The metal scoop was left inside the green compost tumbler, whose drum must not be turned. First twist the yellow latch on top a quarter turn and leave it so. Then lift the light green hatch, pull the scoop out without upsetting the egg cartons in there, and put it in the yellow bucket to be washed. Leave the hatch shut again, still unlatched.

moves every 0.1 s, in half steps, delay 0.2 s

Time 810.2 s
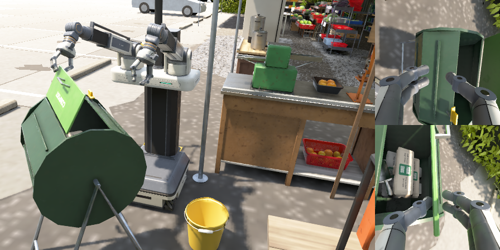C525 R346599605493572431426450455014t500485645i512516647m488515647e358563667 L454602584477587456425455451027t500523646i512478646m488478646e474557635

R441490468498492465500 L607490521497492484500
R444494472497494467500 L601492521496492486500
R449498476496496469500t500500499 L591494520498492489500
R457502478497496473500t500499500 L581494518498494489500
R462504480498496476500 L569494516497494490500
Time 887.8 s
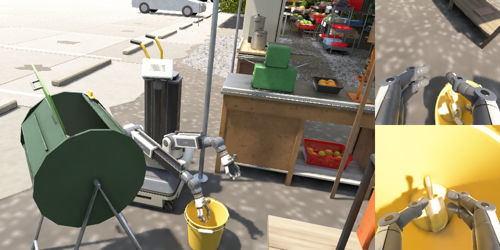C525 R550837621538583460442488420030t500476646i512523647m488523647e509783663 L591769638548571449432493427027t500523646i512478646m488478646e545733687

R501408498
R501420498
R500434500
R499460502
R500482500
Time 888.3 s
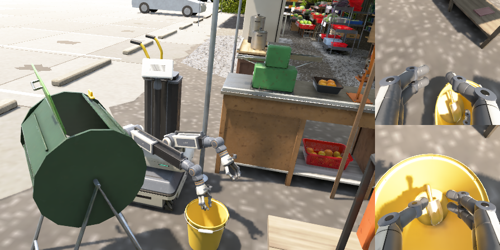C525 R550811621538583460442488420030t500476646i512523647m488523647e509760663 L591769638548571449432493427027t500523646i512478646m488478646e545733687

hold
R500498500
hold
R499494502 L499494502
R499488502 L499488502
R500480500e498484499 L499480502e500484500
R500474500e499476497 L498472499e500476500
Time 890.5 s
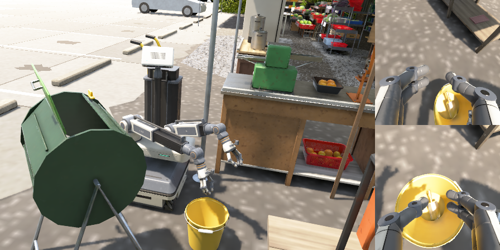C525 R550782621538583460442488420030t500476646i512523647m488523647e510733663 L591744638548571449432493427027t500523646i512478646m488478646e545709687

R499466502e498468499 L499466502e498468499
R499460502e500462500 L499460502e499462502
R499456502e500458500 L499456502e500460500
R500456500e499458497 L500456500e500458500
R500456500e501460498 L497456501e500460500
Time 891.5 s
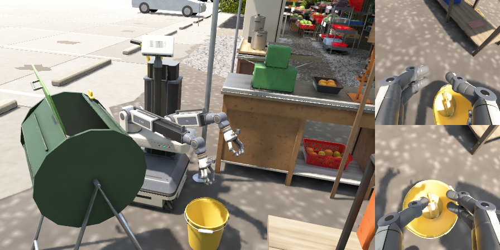C525 R550763621538583460442488420030t500476646i512523647m488523647e510714663 L591724638548571449432493427027t500523646i512478646m488478646e545690687

R499466502e498468499 L497464501e499466502
R497458501e498462499 L497458501e499460502
R500456500e501458498 L500456500e500460500
R500466500e501468498 L499466502e498468499
R499462502e500464500 L499462502e498464499
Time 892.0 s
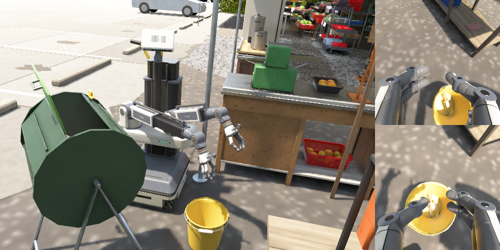C525 R550753621538583460442488420030t500476646i512523647m488523647e510703663 L591715638548571449432493427027t500523646i512478646m488478646e545679687

R497456501e498458499 L497456501e497458501
R497454501e501456498 L498454499e500458500
R500458500e501460498 L498458499e500460500
R500454500e501458498 L499454502e500458500
R499458502e501460498 L499456502e499462502
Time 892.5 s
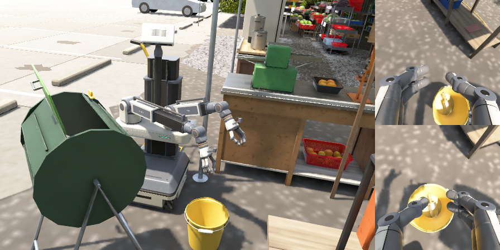C525 R550744621538583460442488420030t500476646i512523647m488523647e509695663 L591706638548571449432493427027t500523646i512478646m488478646e545671687

R497472501e500474500 L499472502e500476500
R499474502e498474499 L497474501e499476502
R500468500e501468498 L497468501e499470502
R499460502e498462499 L497460501e499462502
R497456501e501458498 L500456500e500460500
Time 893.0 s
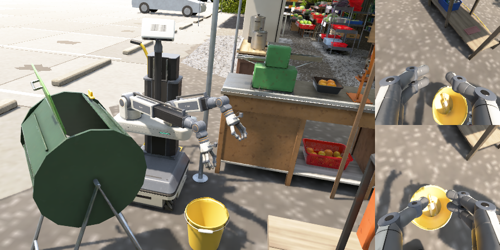C525 R550736621538583460442488420030t500476646i512523647m488523647e510687663 L591697638548571449432493427027t500523646i512478646m488478646e545662687

R497464501e498466499 L499462502e500466500
R500464500e501466498 L499464502e500468500
R500466500e501468498 L497466501e499468502
R499462502e498464499 L497462501e499464502
R497458501e501460498 L497458501e500462500
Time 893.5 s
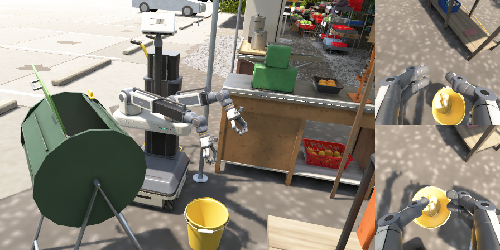C525 R550727621538583460442488420030t500476646i512523647m488523647e510678663 L591688638548571449432493427027t500523646i512478646m488478646e545653687

R499454502e501456498 L499454502e500458500
R500456500e501458498 L500456500e502460501
R500466500e501468498 L500466500e500470500
R497480501e498482499 L497480501e499482502
R497476501e498478499 L497476501e499478502
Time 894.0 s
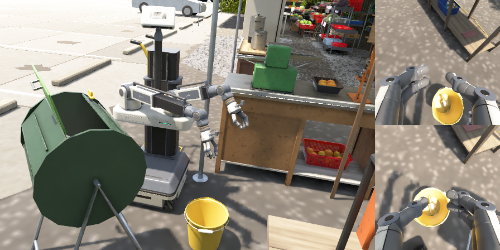C525 R551717621538583460442488420030t500476646i512523647m488523647e510668663 L591678638548571449432493427027t500523646i512478646m488478646e545643687

R497468501e501470498 L497466501e499470502
R499470502e500472500 L499470502e500472500
R499474502e500474500 L499474502e499474502
R500476500e500476500 L499476502e499476502
R497482501e501482498 L497482501e499484502
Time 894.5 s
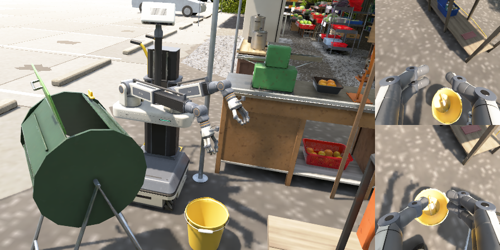C525 R550711621538583460442488420030t500476646i512523647m488523647e509662663 L591672638548571449432493427027t500523646i512478646m488478646e545637687

R497488501 L497488501
hold
hold
hold
hold
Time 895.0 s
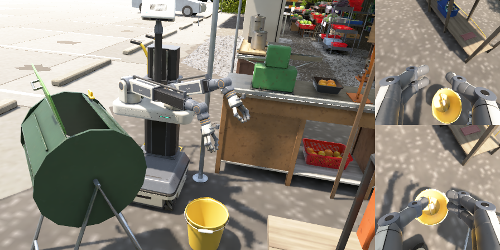C525 R550708621538583460442488420030t500476646i512523647m488523647e510658663 L591669638548571449432493427027t500523646i512478646m488478646e545634687

hold
R499494502 L497494501
R499488502e501490498 L497486501e500490500
R500478500e499480497 L499476502e500480500
R498468499e501470498 L500468500e502472501
R497460501e501462498 L499460502e502466501
R497454501e498460499 L497456501e500460500
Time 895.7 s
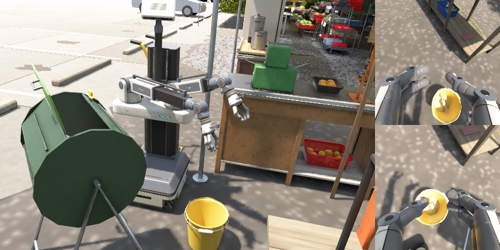C525 R551705621538583460442488420030t500476646i512523647m488523647e510655663 L591666638548571449432493427027t500523646i512478646m488478646e545630687

R499456502e500460500 L497456501e500460500
R500460500e501462498 L498460499e500462500
R499462502e501464498 L499462502e498464499
R499460502e501462498 L499460502e499464502
R497472501e498474499 L497472501e499474502
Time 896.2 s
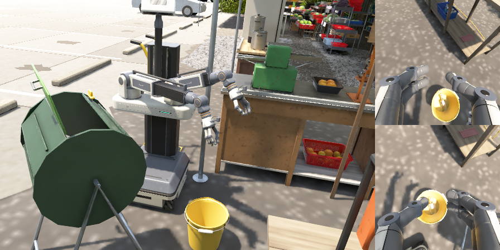C525 R550696621538583460442488420030t500476646i512523647m488523647e510647663 L591657638548571449432493427027t500523646i512478646m488478646e545622687

R498468499e499472497 L497470501e500472500
R498462499e498464499 L497462501e499464502
R499460502e501462498 L499460502e500464500
R499464502e500464500 L499462502e500466500
R499464502e500464500 L499462502e500466500
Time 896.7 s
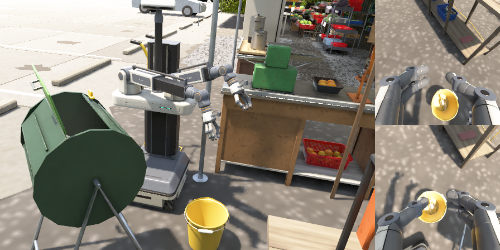C525 R550686621538583460442488420030t500476646i512523647m488523647e510637663 L591648638548571449432493427027t500523646i512478646m488478646e545612687

R497464501e498466499 L497464501e499466502
R497462501e498464499 L497462501e500466500
R497462501e501464498 L497462501e500466500
R499460502e500462500 L497460501e500464500
R499462502e501464498 L497462501e500466500
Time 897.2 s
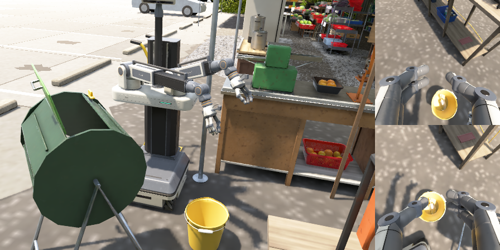C525 R550678621538583460442488420030t500476646i512523647m488523647e509630663 L591640638548571449432493427027t500523646i512478646m488478646e545605687

R499464502e501466498 L497464501e500468500
R497462501e498466499 L499464502e500466500
R497460501e501462498 L499460502e502464501
R499460502e501462498 L499460502e500462500
R499456502e501458498 L497454501e500458500
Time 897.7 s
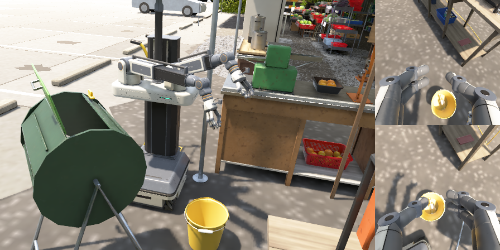C525 R550668621538583460442488420030t500476646i512523647m488523647e509618663 L591630638548571449432493427027t500523646i512478646m488478646e545594687

R500456500e501458498 L497456501e500460500
R497458501e499462497 L497458501e500462500
R497464501e498466499 L497464501e498466499
R497462501e501462498 L499460502e500464500
R499460502e501462498 L499460502e500462500
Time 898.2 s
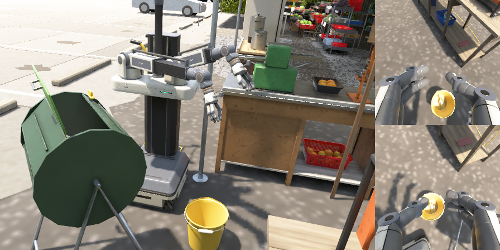C525 R551659621538583460442488420030t500476646i512523647m488523647e510610663 L591621638548571449432493427027t500523646i512478646m488478646e545586687

R499456502e501460498 L499458502e500460500
R499458502e501460498 L497458501e500462500
R497466501e501466498 L497464501e500468500
R497476501e501476498 L497474501e499476502
R497486501e499488497 Le499488502
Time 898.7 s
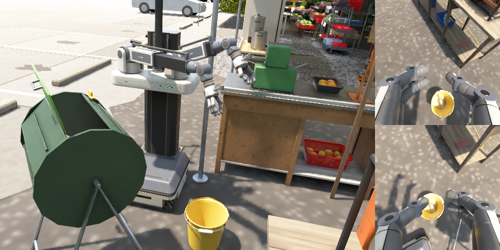C525 R551650621538583460442488420030t500476646i512523647m488523647e510601663 L591611638548571449432493427027t500523646i512478646m488478646e545576687

hold
hold
R473488497t500503500i500498500m500498500
R447476494501502503500t500506500i500495500m500495500
R421466489501502504500m500495500
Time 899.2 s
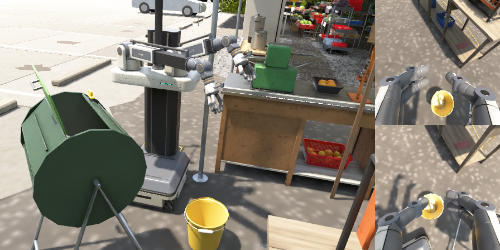C525 R550647621538583460442488420030t500476646i512523647m488523647e509598663 L591608638548571449432493427027t500523646i512478646m488478646e545573687

R409462487502502505500t500506500i500495500m500495500
R399462485502504507500t500506500i500495500m500495500
R397458486502504507500t500506500i500495500m500495500
R395458486502504507500t500505500i500495500m500495500
R395458486502504507500i500495500m500495500
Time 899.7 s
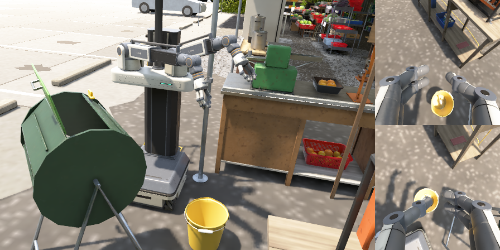C525 R531640618534585460441486421016t500484646i512517647m488517647e494591662 L591608638548571449432493427027t500523646i512478646m488478646e545573687

R395460486500504506500t500503498i500498499m500498499
R395458486500504506500t500507497i500495498m500495498
R395458486502504507500t500501500i500499500m500498500
R395458484502504507500t500499501i500499501 L494494498
R395460484502504507500 L478490484499502502500
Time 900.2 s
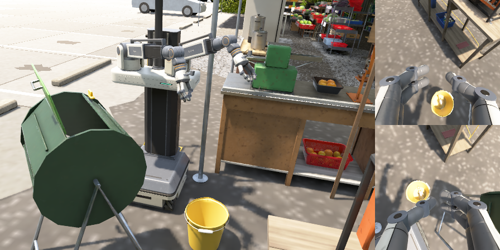C525 R504630614528587459439484423004t500490644i512511646m488511646e474582660 L591608638548571449432493427027t500523646i512478646m488478646e545573687

R395462486502504507500 L457486466502506507500
R393464485502504507500t500499500 L436484452502508511500
R393466485501504509500 L425482443504508514500
R393468485501504509500 L415480440504508514500
R393470485502504507500 L411480441504508514500
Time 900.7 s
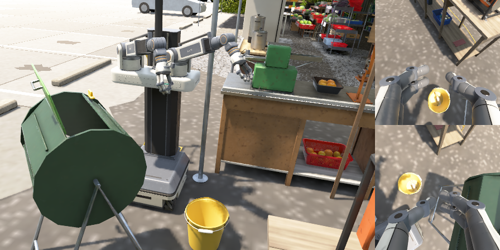C525 R477621610522589460437481424003t500490645i512510647m488510647e454573657 L583606632543574448430491429027t500523646i512478646m488478646e542570682

R391472484502504507500 L409482444501510515500
R391474484501504509500 L407484446501510515500
R390476486501504509500 L406484447502508513500
R390480486502504507500 L405486451504508514500
R390482486502504507500 L404488455504510514500
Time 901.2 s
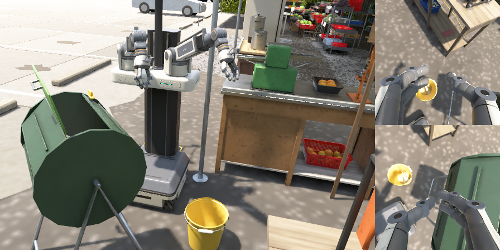C525 R447613606513591461436477426004t500489645i512510647m488510647e431566652 L558602615529580447427483434027t500523646i512478646m488478646e529563667

R391484484501504509500 L402490454502510513500
R388488486501504509500 L401490456502508513500
R388490486501506509500 L400490460502508513500
R390492486501506509500 L398492464502508513500
R390494486501504509500 L398494466502508513500
